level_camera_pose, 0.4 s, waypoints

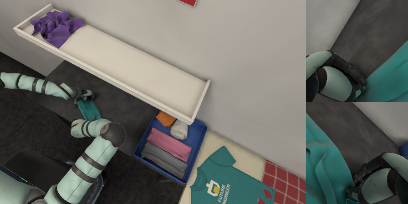R -196 962 309, -2 100 -2, 74 3 67, 0, tips 14 35 102, 18 48 104, 4 48 104. L -293 964 485, -2 100 -2, -76 -3 -65, 0, tips 12 -38 101, 18 -43 104, 3 -45 103. Base. Camera 1776, 10 89 45, 99 -12 0
R451741327498600498574503567000t500500500i500500500m500500500 L427741371498600498424497435000t500500500i500500500m500500500 B500500500

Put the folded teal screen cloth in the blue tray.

R451739327497600497573504568000t501511495i499490496m500497498 L427739371499600499424498435000t503490496i499508497m500502500 B500501500
